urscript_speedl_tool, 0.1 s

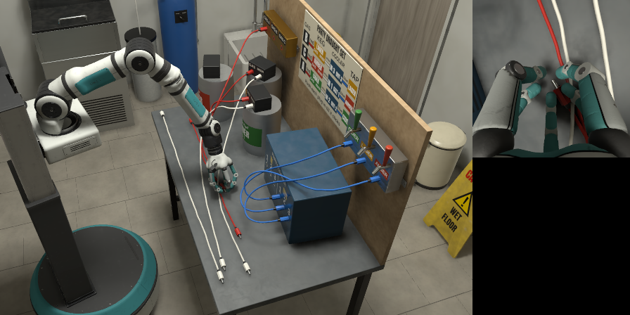R -42 1422 1364, 23 88 -41, -44 47 77, 34, tips 0 -25 147, 23 -7 147, 15 19 146, -15 20 147, -23 -8 147. Base. Camera 1452, 0 68 74, 100 0 0

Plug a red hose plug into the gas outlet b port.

speedl(in_tool([-0.016, -0.061, 0.040, 0.00, 0.00, 0.00]), a=5)
rq_move(199)
set_thumb([0.000, 0.000, 0.000])
set_index([0.000, 0.000, 0.000])
set_middle([0.000, 0.000, 0.000])
set_ring([0.000, 0.000, 0.000])
set_little([0.000, 0.000, 0.000])
set_base([0.000, 0.000, 0.00])
